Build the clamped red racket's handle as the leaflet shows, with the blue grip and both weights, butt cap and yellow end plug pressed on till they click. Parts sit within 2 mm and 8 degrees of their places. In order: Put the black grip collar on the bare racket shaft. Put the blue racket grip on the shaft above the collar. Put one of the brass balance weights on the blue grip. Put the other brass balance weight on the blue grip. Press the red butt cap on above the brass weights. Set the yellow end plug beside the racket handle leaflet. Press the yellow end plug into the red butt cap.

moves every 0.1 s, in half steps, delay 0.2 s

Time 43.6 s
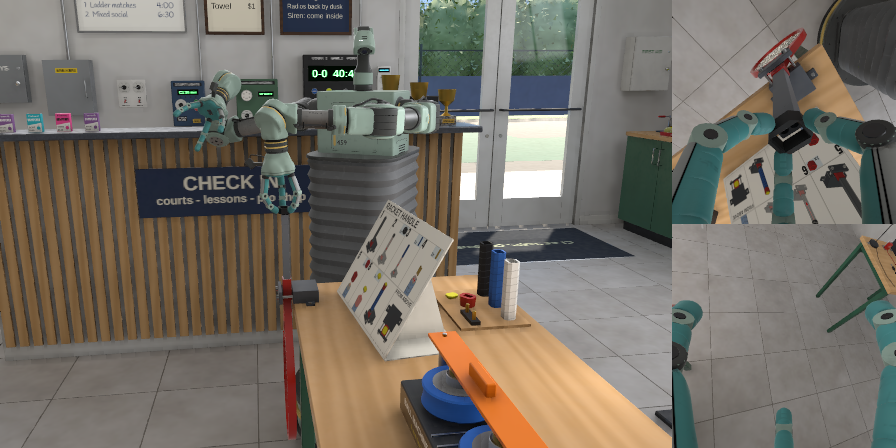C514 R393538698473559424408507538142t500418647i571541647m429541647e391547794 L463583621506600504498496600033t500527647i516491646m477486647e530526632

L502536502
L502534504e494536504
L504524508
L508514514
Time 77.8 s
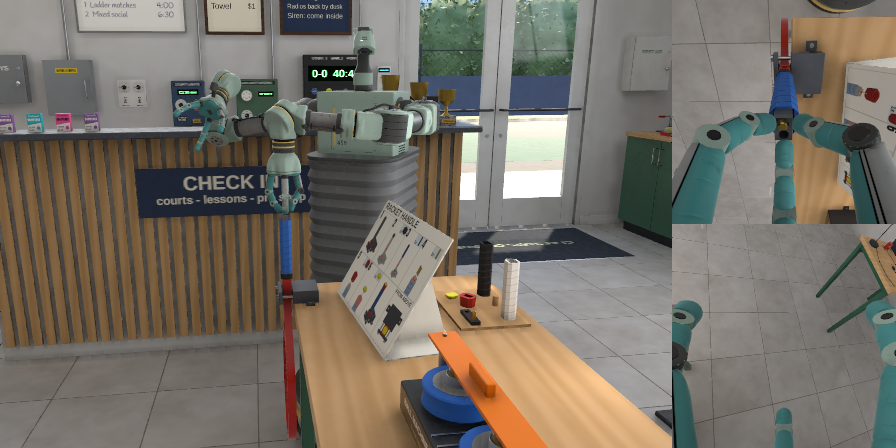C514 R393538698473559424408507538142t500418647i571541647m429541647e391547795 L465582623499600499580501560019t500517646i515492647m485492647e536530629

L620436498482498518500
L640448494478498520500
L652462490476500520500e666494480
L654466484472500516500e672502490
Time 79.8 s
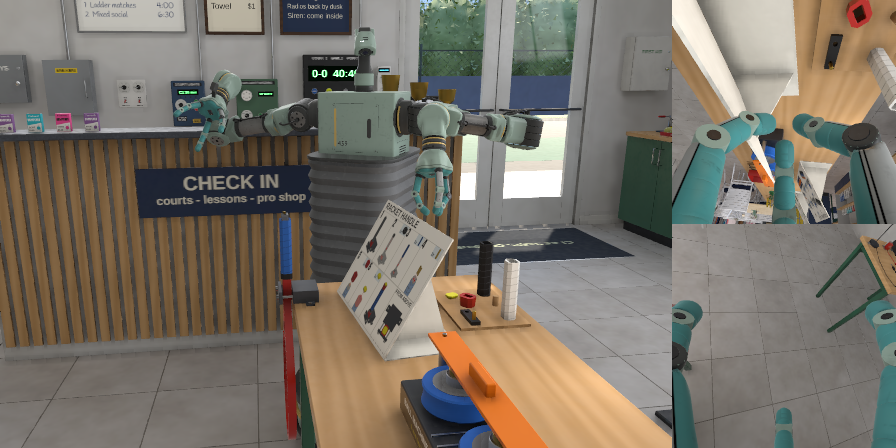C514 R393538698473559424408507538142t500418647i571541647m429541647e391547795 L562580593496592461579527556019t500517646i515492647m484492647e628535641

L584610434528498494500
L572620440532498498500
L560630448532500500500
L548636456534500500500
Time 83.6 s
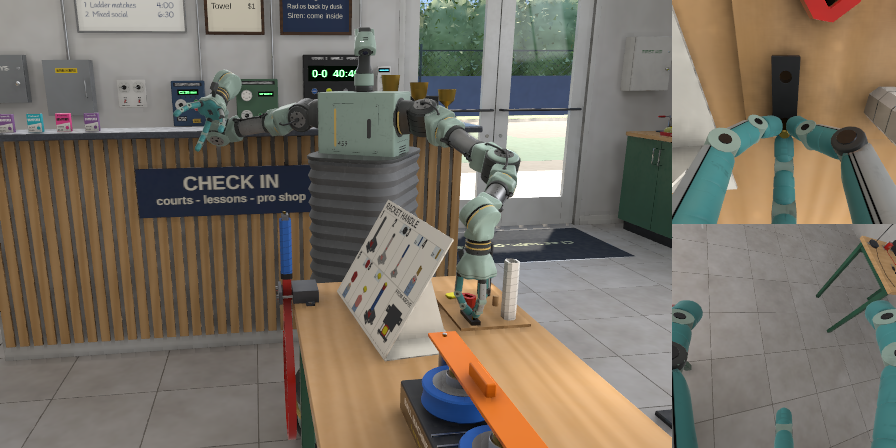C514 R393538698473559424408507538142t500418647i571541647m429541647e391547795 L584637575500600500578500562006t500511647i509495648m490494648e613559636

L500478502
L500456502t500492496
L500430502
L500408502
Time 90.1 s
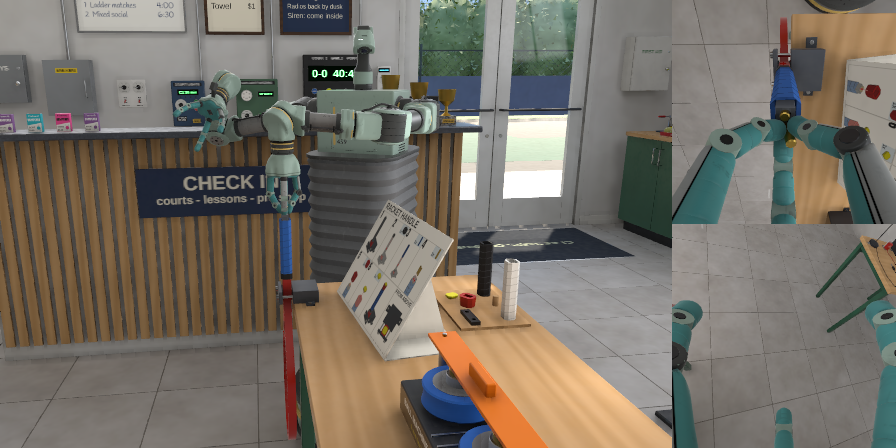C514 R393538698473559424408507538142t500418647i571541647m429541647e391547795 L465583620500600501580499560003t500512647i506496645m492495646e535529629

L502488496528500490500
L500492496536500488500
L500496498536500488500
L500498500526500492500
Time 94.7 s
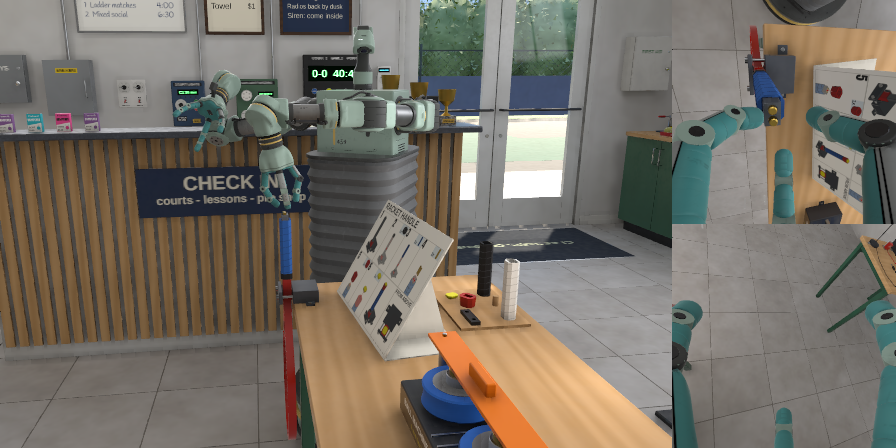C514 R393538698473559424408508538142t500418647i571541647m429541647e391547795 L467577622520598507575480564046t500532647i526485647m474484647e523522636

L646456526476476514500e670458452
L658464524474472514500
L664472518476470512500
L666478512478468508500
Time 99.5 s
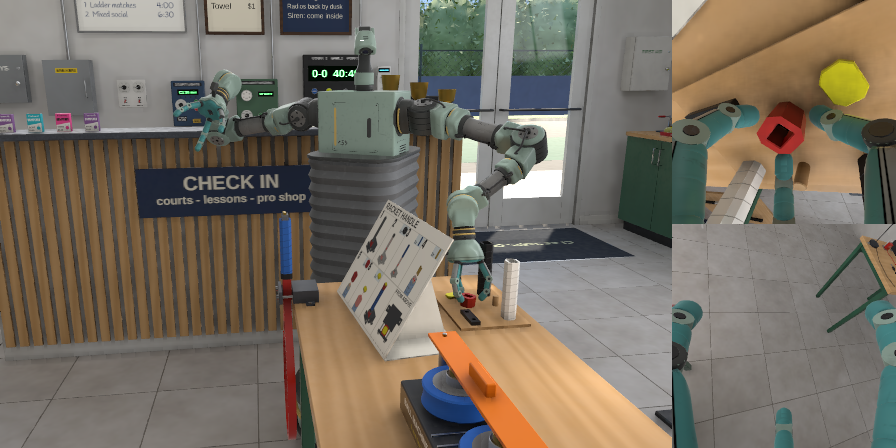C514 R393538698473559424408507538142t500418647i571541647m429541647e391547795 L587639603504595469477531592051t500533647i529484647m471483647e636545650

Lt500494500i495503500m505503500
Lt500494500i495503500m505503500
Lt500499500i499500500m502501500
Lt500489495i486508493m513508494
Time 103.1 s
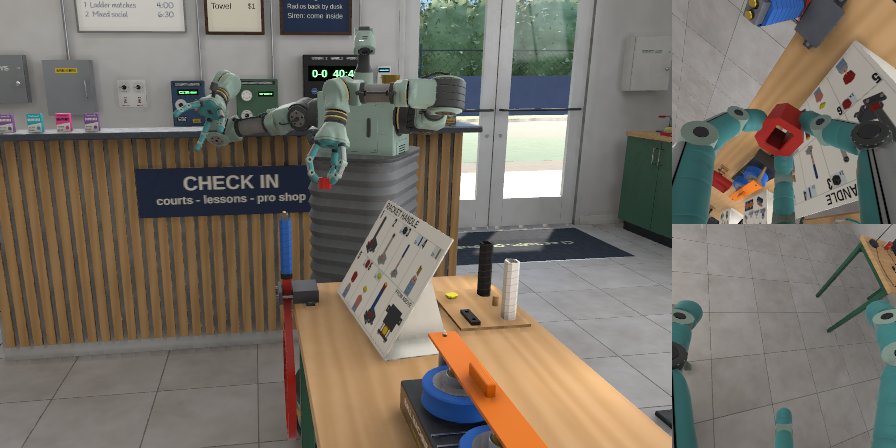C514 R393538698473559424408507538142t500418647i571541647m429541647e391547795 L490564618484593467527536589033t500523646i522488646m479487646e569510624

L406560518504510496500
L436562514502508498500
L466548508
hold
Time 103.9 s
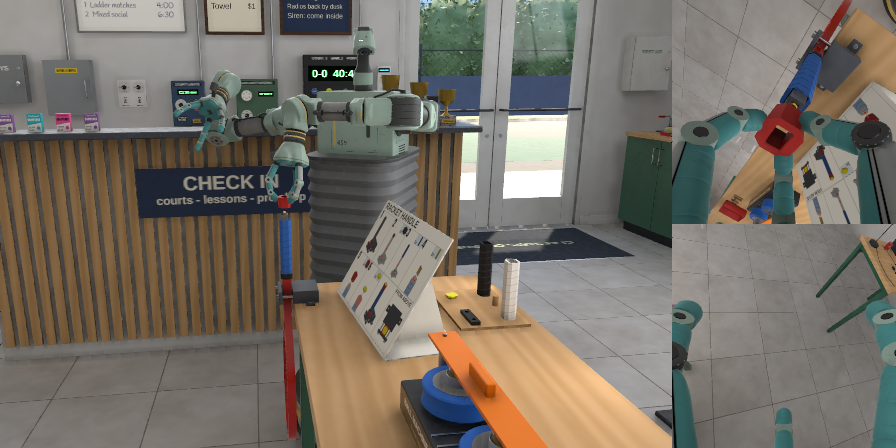C514 R393538698473559424408507538142t500418647i571541647m429541647e391547795 L466577623485595473536531588033t500523646i522488646m479487646e544520626

hold
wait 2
L506496502
hold
hold
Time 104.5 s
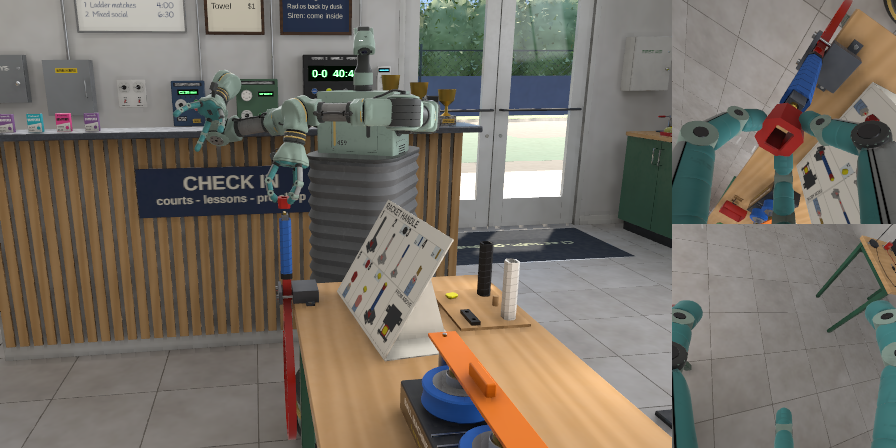C514 R393538698473559424408507538142t500418647i571541647m429541647e391547795 L466577623485595473536531588033t500523646i522488646m479487646e544521626

hold
L504498500
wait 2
L502498500508500498500
L500502500514498496500
L500510500
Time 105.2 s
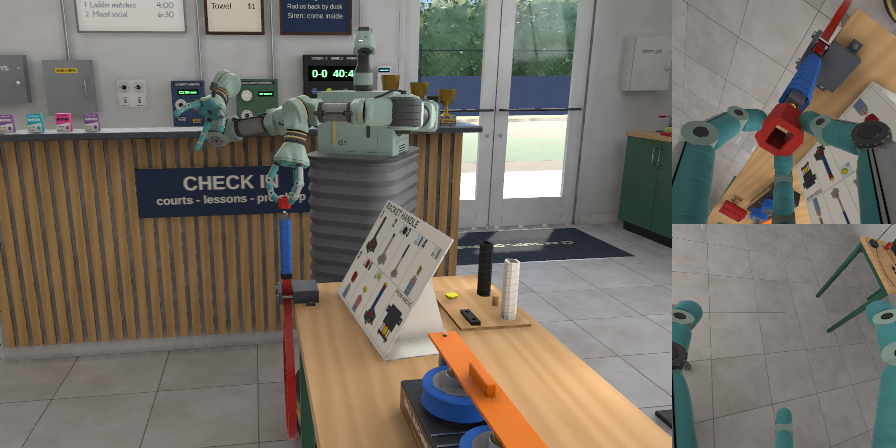C514 R393538698473559424408507538142t500418647i571541647m429541647e391547795 L466577623485595473536531588033t500523646i522488646m479487646e545521626

L502520500
L502528500504500498500
L504530500
L502532502
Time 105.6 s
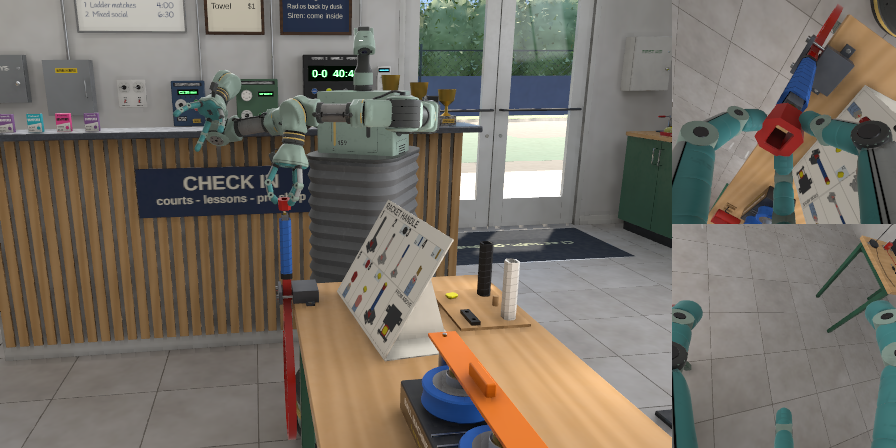C514 R393538698473559424408507538142t500418647i571541647m429541647e391547795 L466578623487597478536526590033t500523646i522488646m479487646e544522626

L502532502
L502532502e496536500
L504530502
L504524502
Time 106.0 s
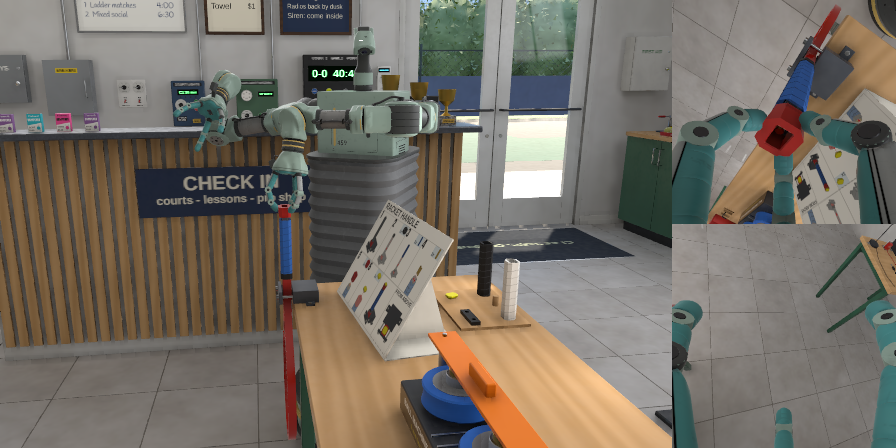C514 R393538698473559424408507538142t500418647i571541647m429541647e391547795 L466584623488597479536524590033t500523646i522488646m479487646e543525626

L504522502500500500500
L504512500
L502504500i467520478m530519480
L502496500
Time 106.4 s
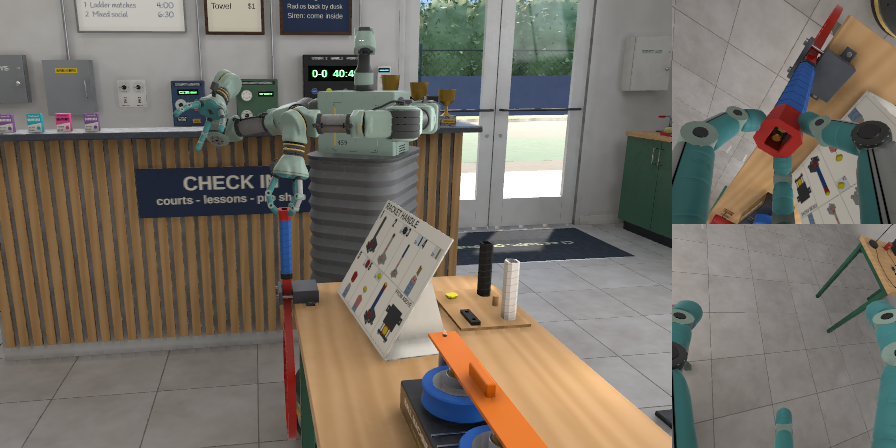C514 R393538699473559424408507538142t500418647i571541647m429541647e391547795 L466585623487597478536525590032t500522645i522487646m480487645e544528626

L504490500
L504488500
hold
L504490502
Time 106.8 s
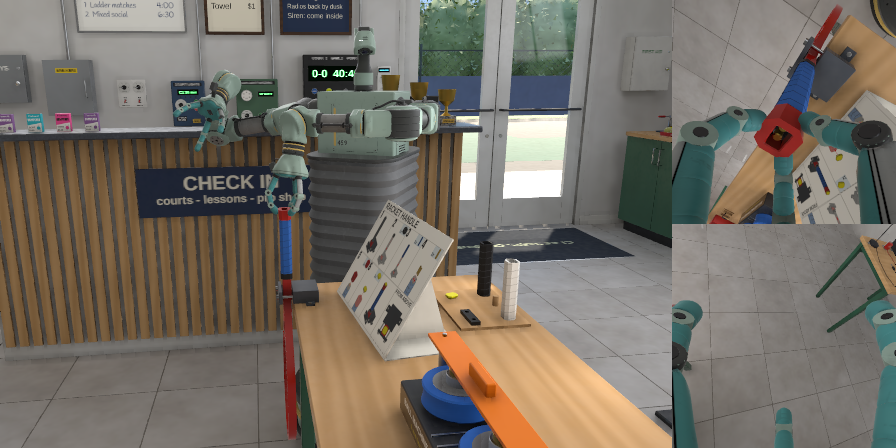C514 R393538698473559424408507538142t500418647i571541647m429541647e391547795 L466585623487597478536525590032t500523645i522487646m479488645e544527626

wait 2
L504492502
L504494502t500479490i474514485m524513486
Lt500493497i490505496m509505496
Lt500501500i501500500m499500500
Lt500502500i501499500m498499500
Lt500503500i502499500m498499500
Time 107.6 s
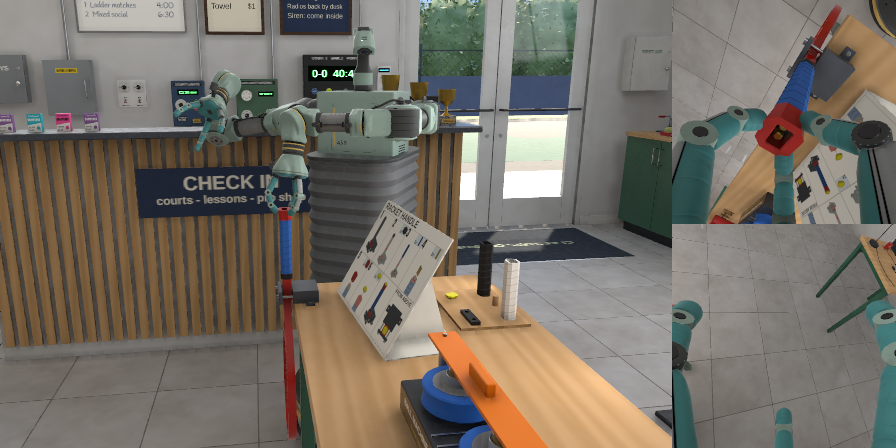C514 R393538698473559424408507538142t500418647i571541647m429541647e391547795 L466585623487597479536525590033t500523646i522488646m479488645e544527626

Lt500503500i503498500m497498500
Lt500504500i503498500m496498500
Lt500504500i502498500
Lm498499501
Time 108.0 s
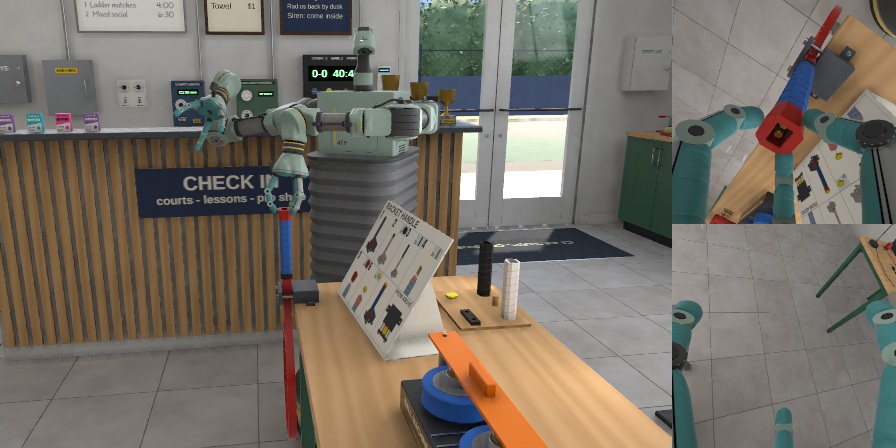C514 R393538698473559424408507538142t500418647i571541647m429541647e391547795 L466584623487597478536525590041t500528646i526486647m476486646e544526626

hold
L504494502
L512472502
L524446500498502502500t500496500i496502500m503502500
L554426498494502506500t500495499i493504498m507504498
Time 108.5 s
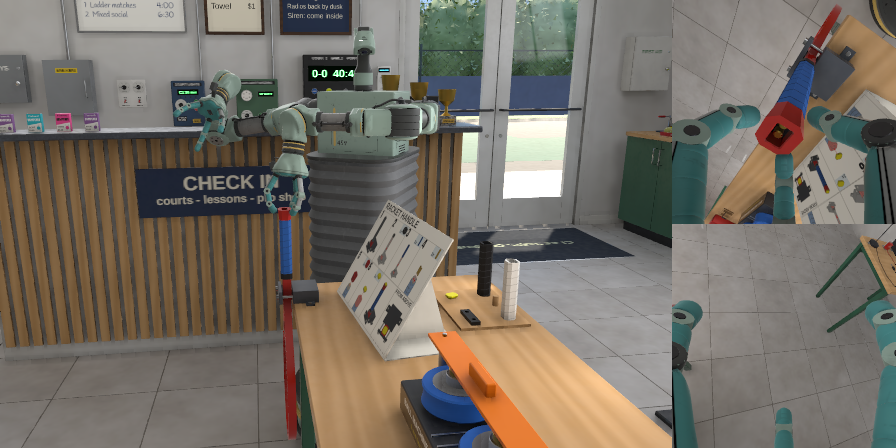C514 R393538698473559424408507538142t500418647i571541647m429541647e391547795 L466584623487597479536525590047t500531646i528484647m473484647e544526626

L588418498490504510500t500498500i497502500m503501500
L620426496490504510500t500495498i492504497m508504497
L642436496490506508500t500488496i486508494m515508494e646470484
L652448494492506504500t500501501i502499501m498499501
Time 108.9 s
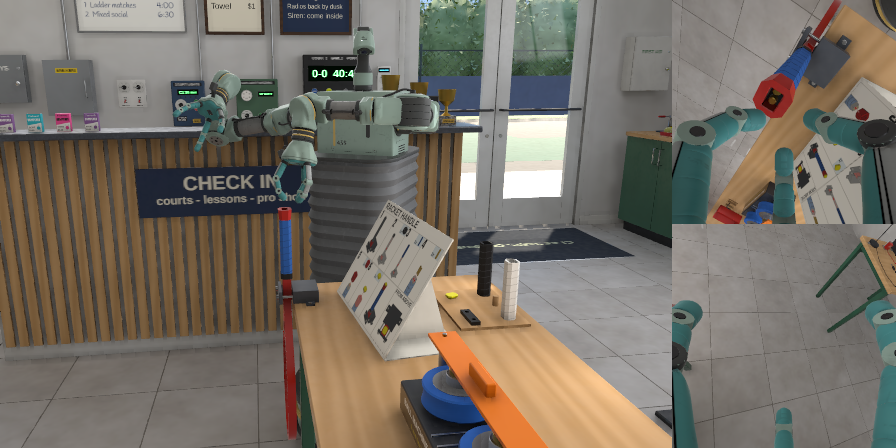C514 R393538698473559424408508538142t500418647i571541647m429541647e391547795 L474574622484596476537529589038t500528646i523487646m477487646e550520625

L656458494494506500500
L658468494496506496500
L660478494498506492500
L662488494500506490500e646502528
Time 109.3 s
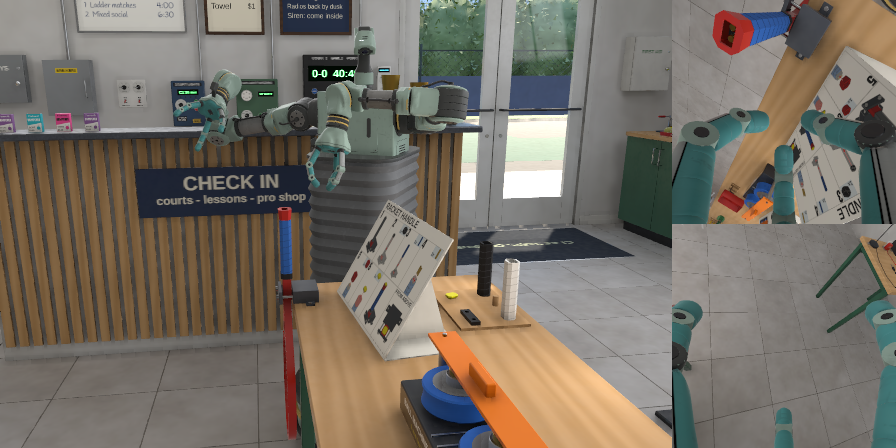C514 R393538698473559424408507538142t500418647i571541647m429541647e391547795 L493567621480594472538533586032t500525646i520488645m480488645e573515623

L662496494504506488500e644514534
L662506494506506486500
L662514492508506486500
L658528492512506484500
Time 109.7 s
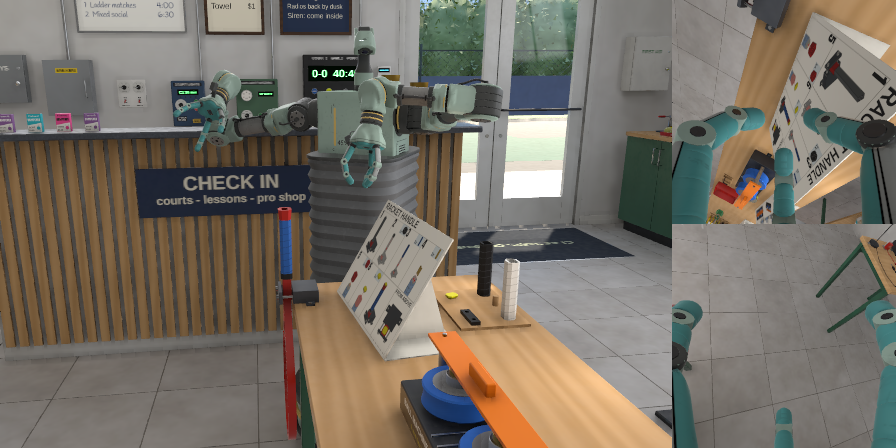C514 R393538698473559424408508538142t500418647i571541647m429541647e391547795 L520565619484595472543532585040t500528647i524486647m476486647e596515626

L656540494514506484500
L650554494516506486500
L644566494516506486500
L636582494516508488500
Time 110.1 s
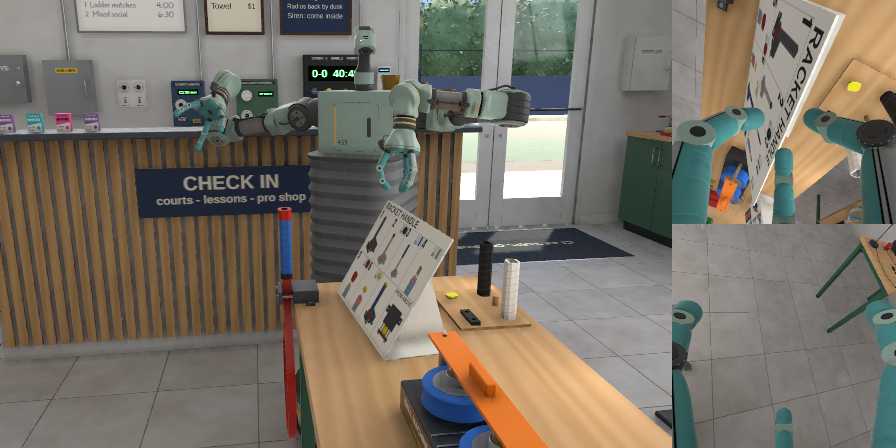C514 R393538698473559424408507538142t500418647i571541647m429541647e391547795 L543569618490597478548524585040t500528647i524486647m476486647e617519634

L626594494516508490500
L612610494512506490500
L600622496510506492500
L582634498508506492500
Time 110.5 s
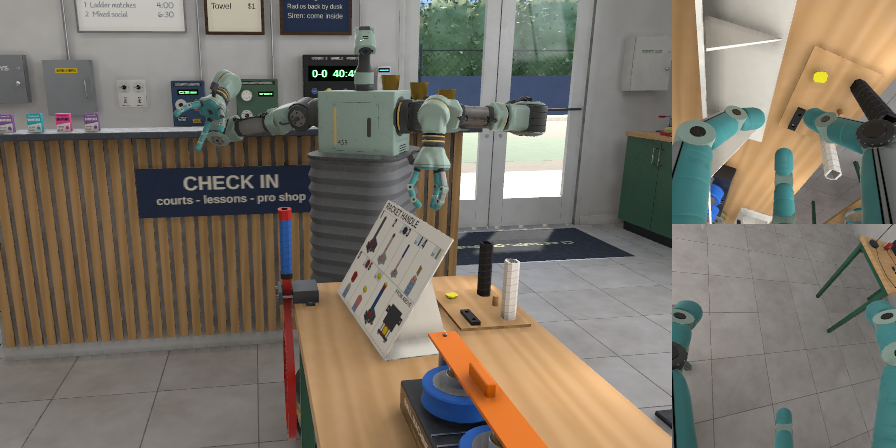C514 R393538698473559424408507538142t500418647i571541647m429541647e391547795 L564582617495599487552513584040t500528647i524486647m476486647e632526644

L566642498508506494500
L548648500512506496500
L536652498514506498500
L522648500514504498500
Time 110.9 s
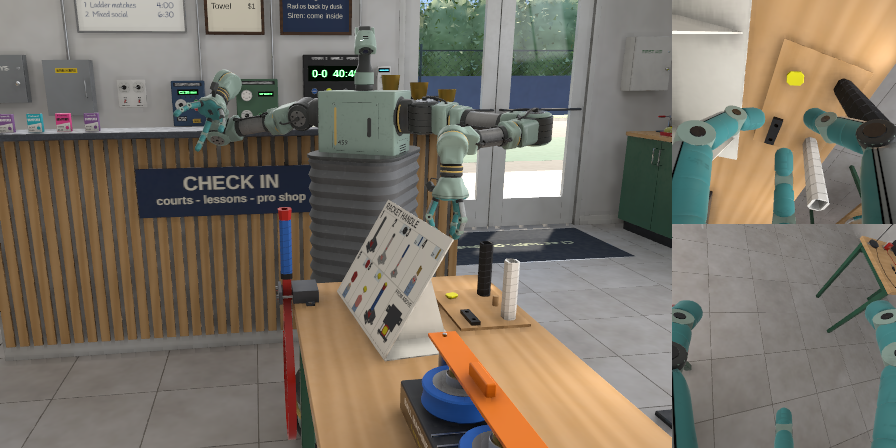C514 R393538698473559424408507538142t500418647i571541647m429541647e391547795 L576602616499600492555507583040t500528647i524486647m476486647e639533651

L512638500
L506618502506502500500
L504596504
L502564504
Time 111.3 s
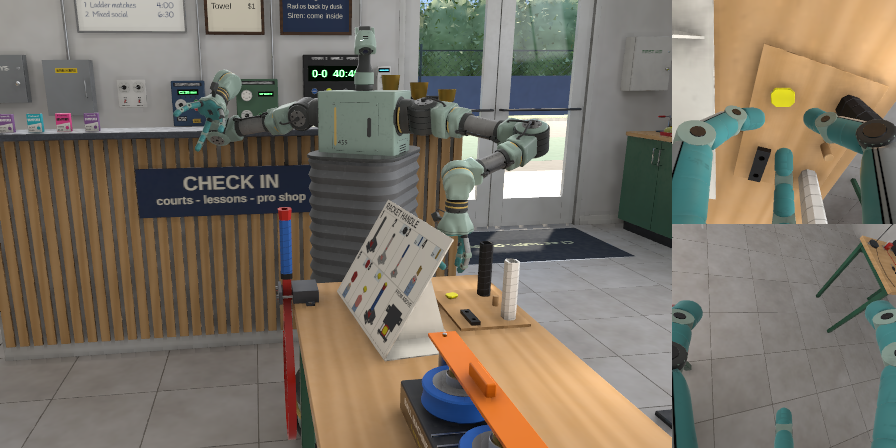C514 R393538698473559424408507538142t500418647i571541647m429541647e391547795 L579622616500600499557501582040t500528647i524486647m476486647e637541650

hold
hold
hold
hold
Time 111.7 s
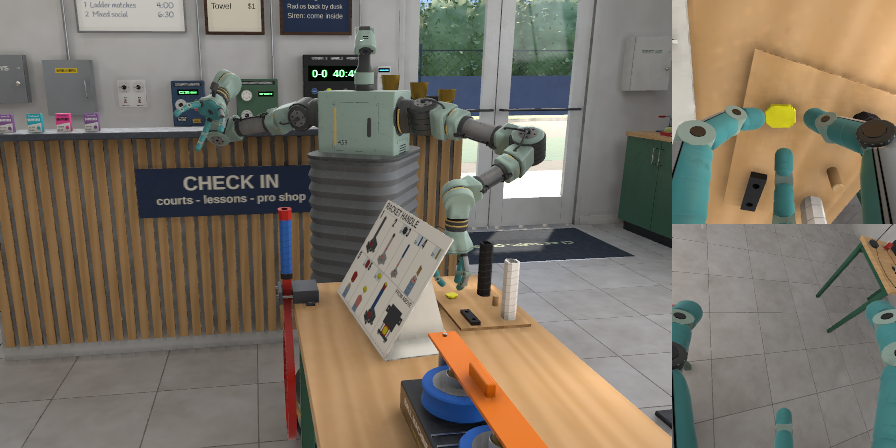C514 R393538698473559424408507538142t500418647i571541647m429541647e391547795 L580634616500600501557500582040t500528647i524486647m476486647e635546649

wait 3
L500498502
hold
hold
L498512500
L496526500
L496538500500498498500
L496538500
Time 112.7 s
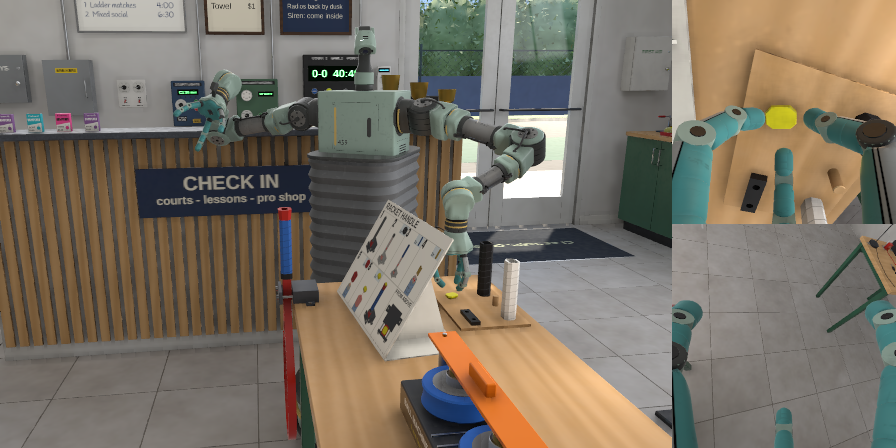C514 R393538698473559424408507538142t500418647i571541647m429541647e391547795 L579635616500600500557500582040t500528647i524486647m476486647e634546649

L498528500
L498516502498500500500
hold
Lt500496500i496502500m504502500
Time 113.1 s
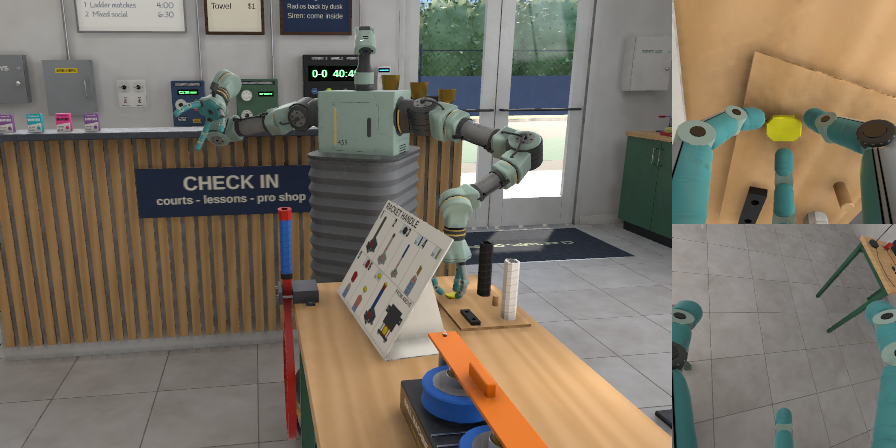C514 R393538698473559424408507538142t500418647i571541647m429541647e391547795 L579641616500600501556499583040t500528647i524486647m476486647e632549647

Lt500495500m504503500
Lt500495500i495503500m505503500
Lt500495500i495503500m505503500
Lt500495500i495503500m505503500
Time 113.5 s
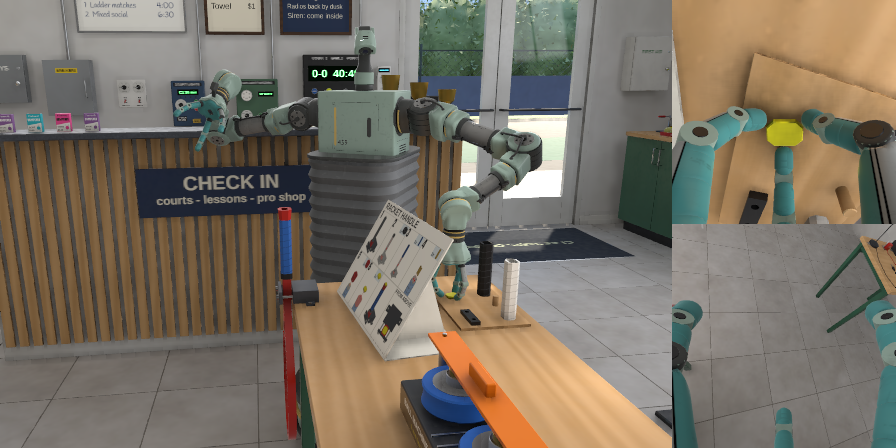C514 R393538698473559424408507538142t500418647i571541647m429541647e391547795 L578642616500600500557500582034t500525647i522487647m478487647e632550647

Lt500499499i498501499m502501499
Lt500495497i493504496m507504496
Lt500491496i488506494m513507494
L502494500t500489495i486508493m515509492
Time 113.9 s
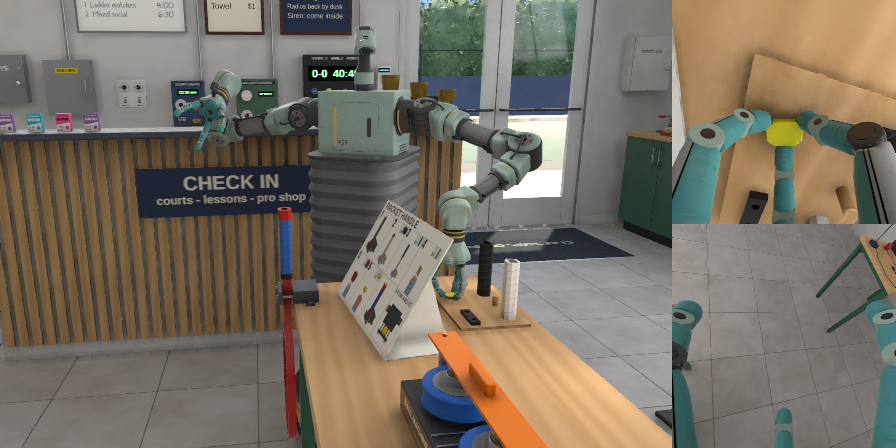C514 R393538698473559424408507538142t500418647i571541647m429541647e391547795 L578642616500600500557500582029t500522647i519489647m481489648e632550647

L502468502
L502434502t500490496i487507494
L500398502498504500500
L498372504494510500500t500494498i491504496m510506495
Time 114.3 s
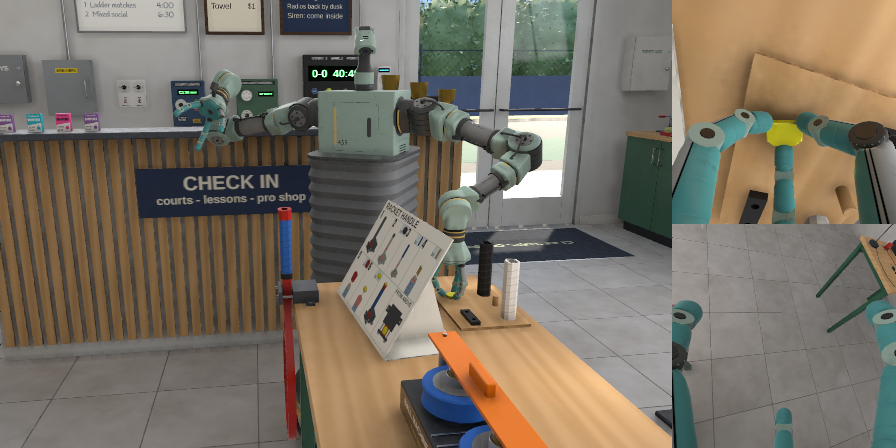C514 R393538698473559424408507538142t500418647i571541647m429541647e391547795 L578641616500600500557500582026t500521646i518490646m481489647e632549647

L492356506492520498500
L488348512490530498500t500492497i490505496m511507495
L476348516492540498500t500491496i488505495m513507494
L466350522496544498500t500489496i487506494m514508493
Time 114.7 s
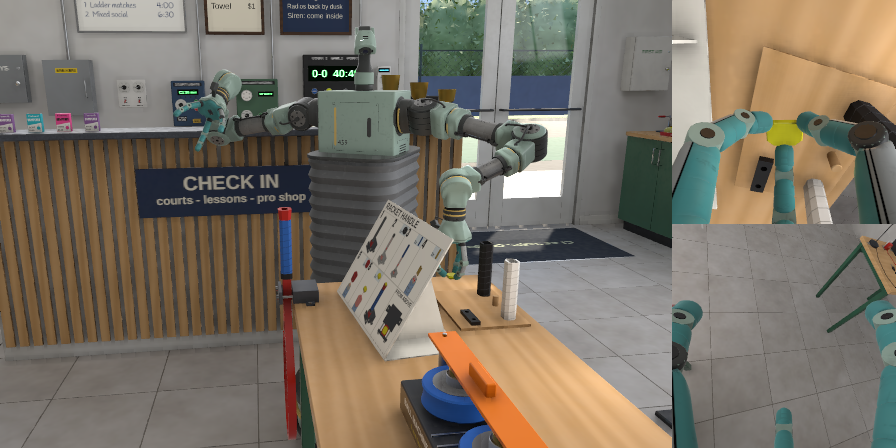C514 R393538698473559424408507538142t500418647i571541647m429541647e391547795 L578625616500600497560502580026t500522646i518490646m481490646e636542650

L454358526502548498500
L444366530508550498500t500490496e468454464
L432376532508552498500
L424386532506552498500
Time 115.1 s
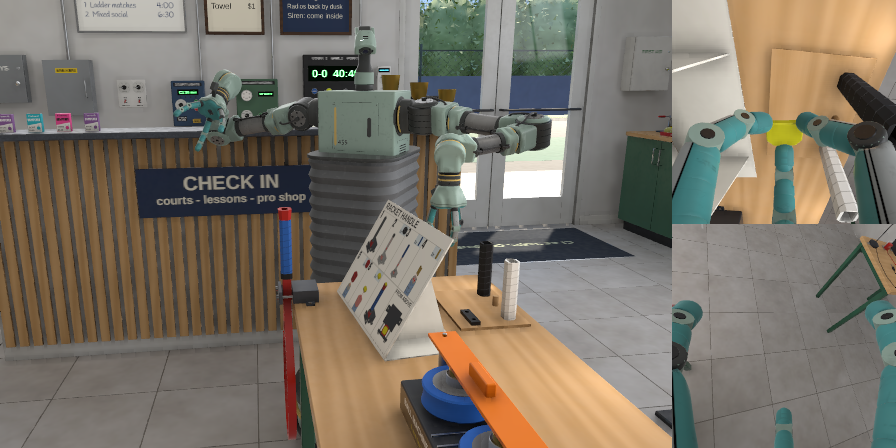C514 R393538698473559424408507538142t500418647i571541647m429541647e391547795 L574602619500600494575504566026t500521646i518490646m481490646e638535650

L416398534500552498500
L410408534496552500500
L404416534494552500500
L400426532492552500500t500494497i492505496m510506495
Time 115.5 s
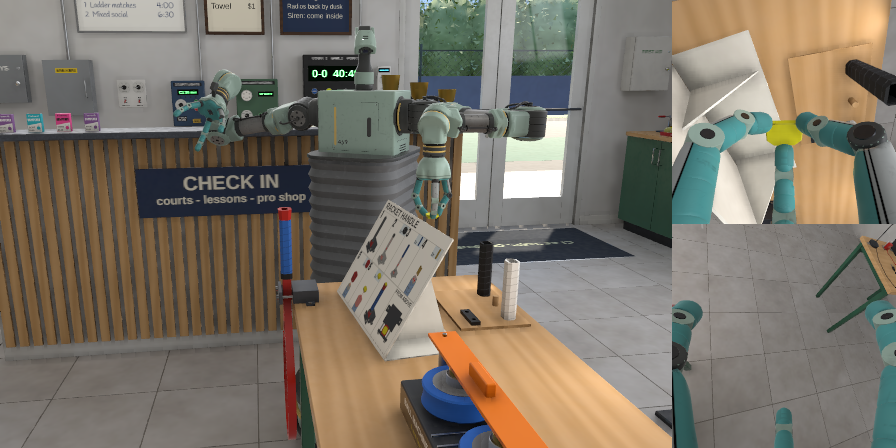C514 R393538698473559424408507538142t500418647i571541647m429541647e391547795 L563585623500600497590502543026t500521646i517490646m481490646e631529643

L396434530492552500500
L392442528492552502500
L388448524492552502500i492504496
L386456520492552502500t500496499i494503498m506503498
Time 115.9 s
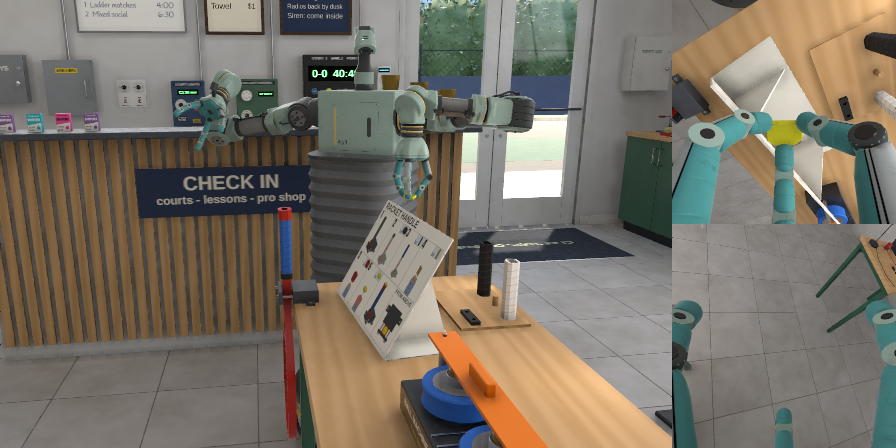C514 R393538698473559424408507538142t500418647i571541647m429541647e391547795 L550574627499600494598502521026t500521646i518490646m481490646e618522635

L382462516492552502500t500496499i496503498m504502499
L380470514494552502500t500502503i503498504m496498505
L376474510494552502500t500502504i503498505m496498505
L376480506496550502500t500501503m498499504e376508474
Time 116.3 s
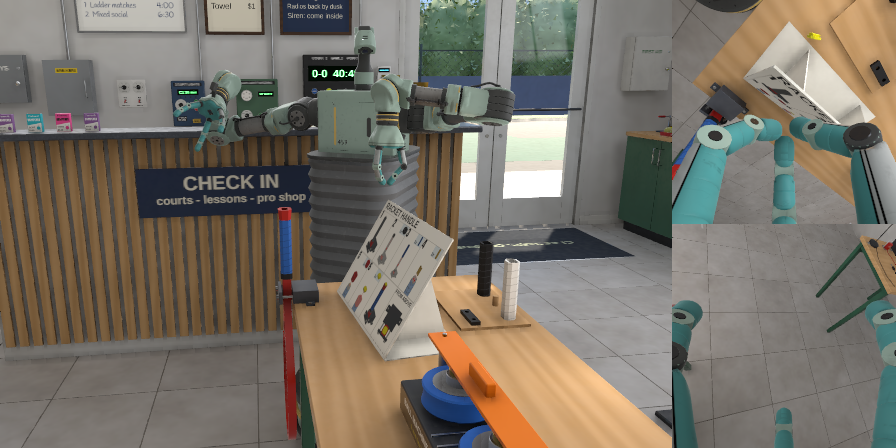C514 R393538698473559424408507538142t500418647i571541647m429541647e391547795 L530566631496599490599503490006t500513643i508495642m492496642e602517628

L408488502496538502500t500497501i498501501m503501501
L446494502t500495500i496503500m504502500
L480496502t500495500i495503500m505503500
Lt500495500i496503500m505503500
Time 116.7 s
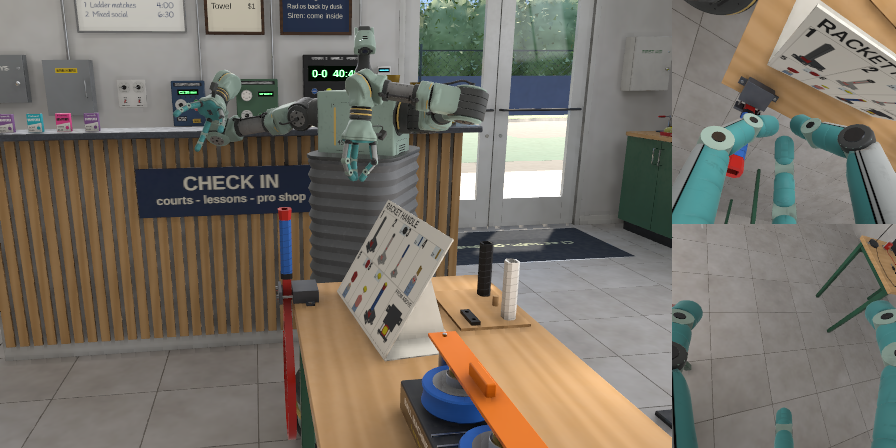C514 R393538698473559424408507538142t500418647i571541647m429541647e391547795 L512563632493599489594503465011t500514647i511493647m489494647e584516623

Lt500495500i495503500m505503500
Lt500495500
Lt500496498i494503497m506503497
Lt500495497i493504496m508504496
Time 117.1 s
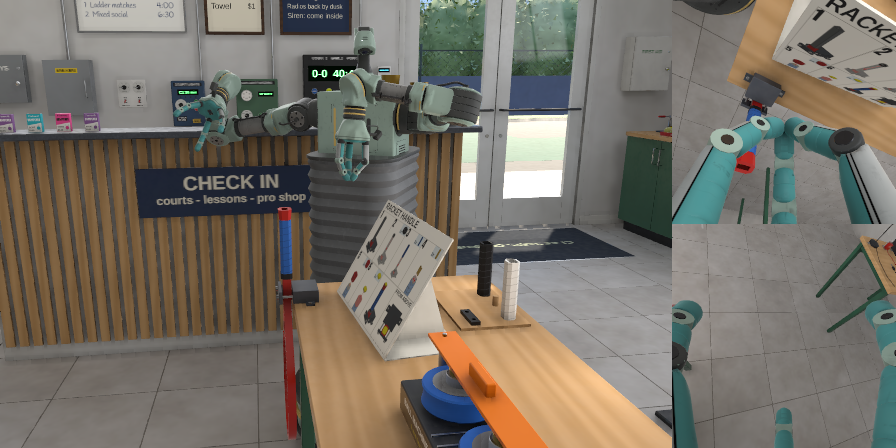C514 R393538698473559424408507538142t500418647i571541647m429541647e391547795 L509563632492599489592503461001t500509647i508496647m493496647e581517623

L506478500498498502500t500499498i497502497m504502497
L510452498494494506500t500509500i507496499m493496499
L524420488490490508500t500516499i515491499m484491499
L540398478488486512500t500518500i517490500m483490500
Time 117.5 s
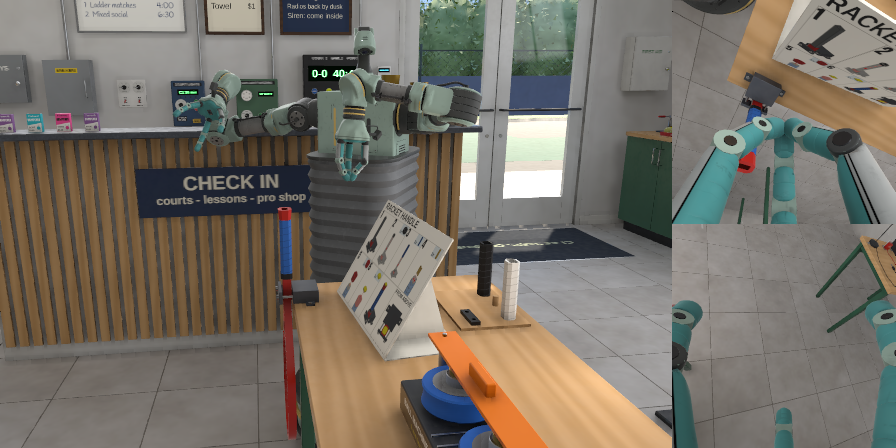C514 R393538698473559424408508538142t500418647i571541647m429541647e391547795 L509563632492599489592503461000t500508647i507497648m494497648e581517623

L568394466490480510500m487492500
R504496502 L596404458494476506500e594454532
L620440466500474502500
L634482480504472500500
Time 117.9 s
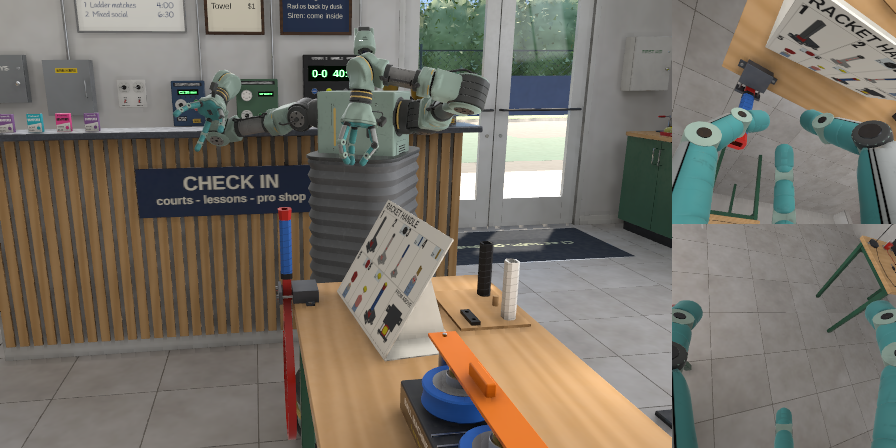C514 R393538698473559424408507538142t500418647i571541647m429541647e391547795 L513550629488598483594506466035t500526647i522488647m479488647e588508626

L632530502510470496500
L622568522516468494500
L602598538524468492500
L584618546530468490500
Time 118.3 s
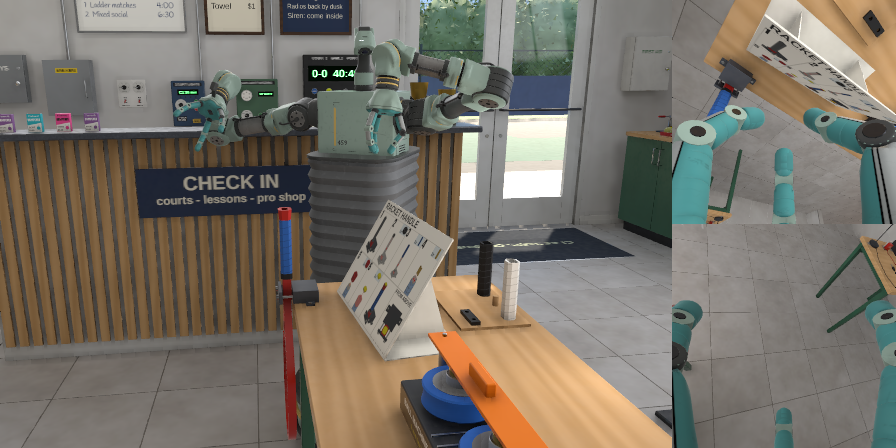C514 R393538698473559424408507538142t500418647i571541647m429541647e391547795 L529543624489598482597507478040t500528647i524486647m476486647e605506631

L566630548534468488500
L552636546536468488500
L542642544532468488500
L534646542524468490500
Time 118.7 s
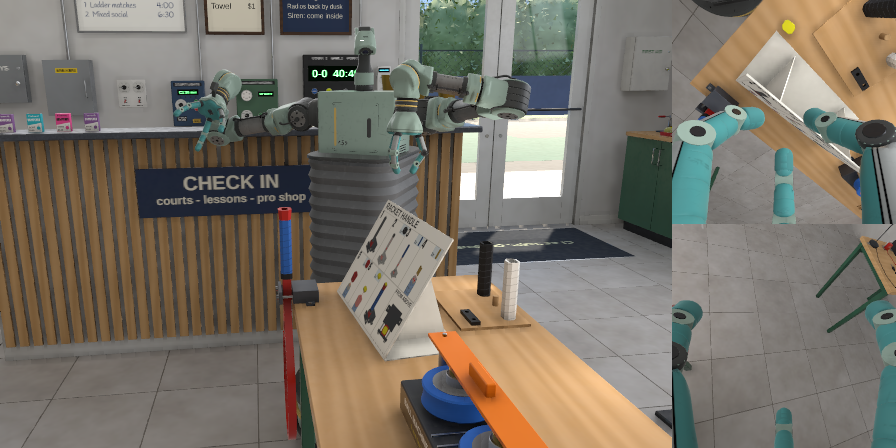C514 R393538698473559424408507538142t500418647i571541647m429541647e391547795 L545560630496600494600504498040t500528647i525486647m476486647e617514635

Re500496500 L528650540506470494500e520590508
L522652534488472500500
L518652530482474502500
L512652524482476504500
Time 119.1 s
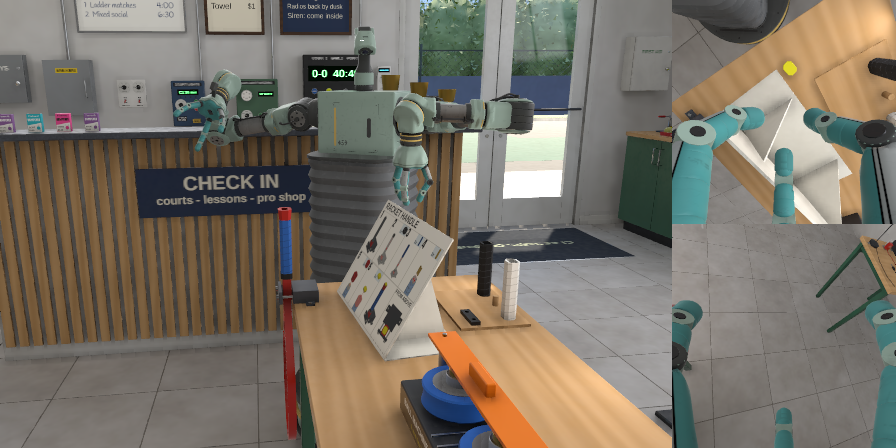C514 R393538698473559424408507538142t500418647i571541647m429541647e391547795 L550580636501600508599498512040t500528647i525486647m476486647e620526636

L508652516490482502500
L504654510496488502500
L502650504
L502640504
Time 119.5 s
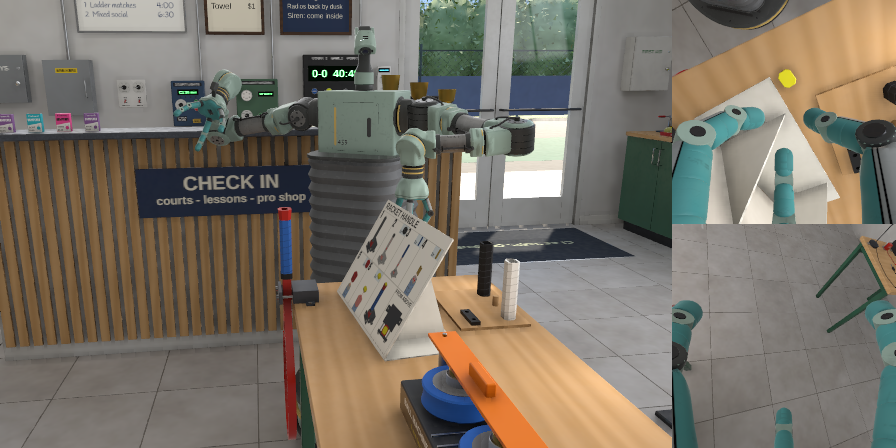C514 R393538698473559424408507538142t500418647i571541647m429541647e391547795 L553606640500600500596500527040t500528647i525486647m476486647e623540638

L502624504
L502604504
L504572502
L502542502
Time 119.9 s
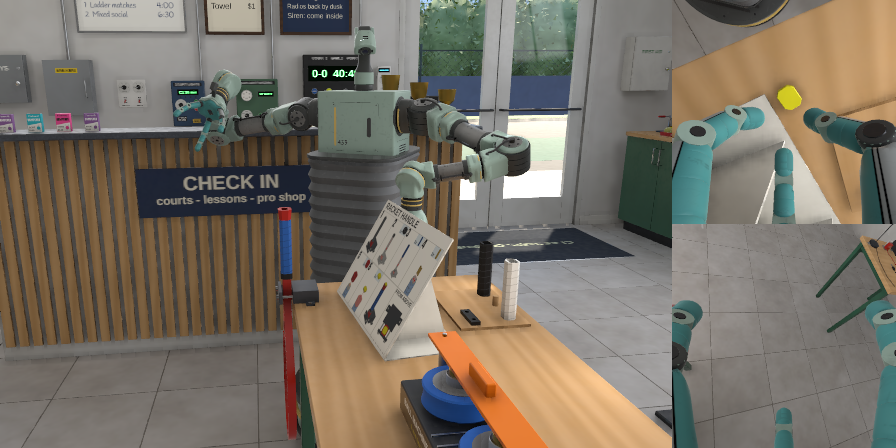C514 R393538698473559424408507538142t500418647i571541647m429541647e391547795 L553626640500600500595500530040t500528647i525486647m476486647e621553640

hold
hold
hold
hold
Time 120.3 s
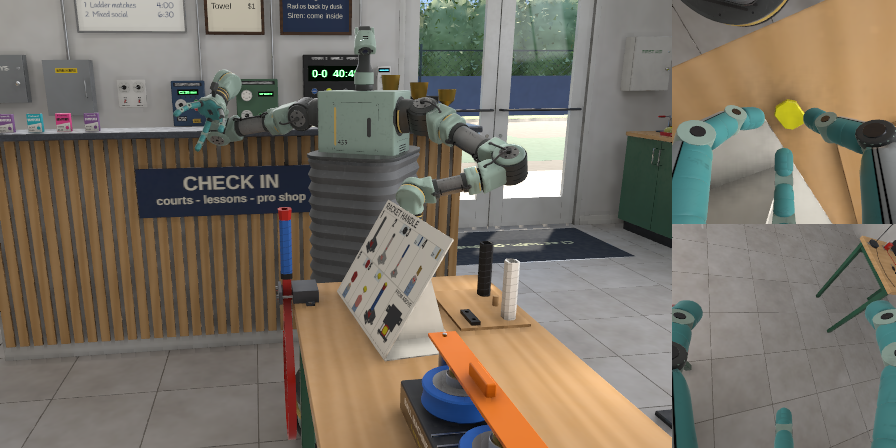C514 R393538698473559424408507538142t500418647i571541647m429541647e391547795 L553637640500600500595500530040t500528647i525486647m476486647e620558641

L504510500500502500500
L506524500500506500500
L508534500500510500500
L508536502500512500500
L506526502
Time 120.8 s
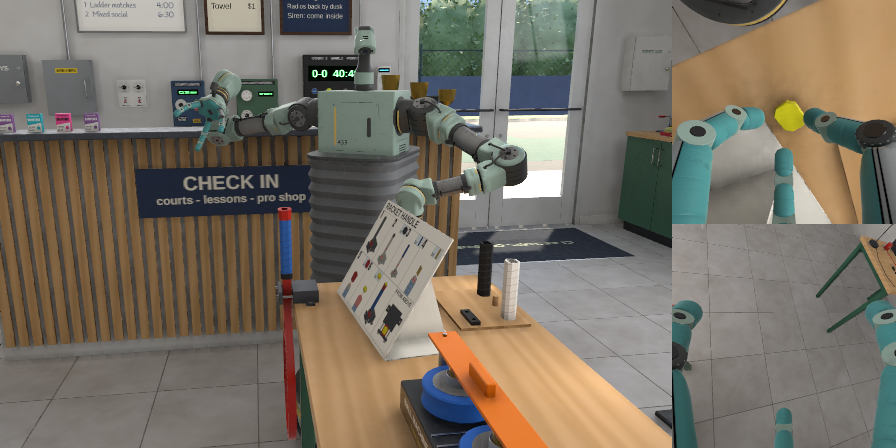C514 R393538698473559424408507538142t500418647i571541647m429541647e391547795 L553639640500600500596500529040t500528647i525486647m476486647e620558641

hold
L502506502500502500500
Lt500495500i496502500m504502500
Li495503500m504503500
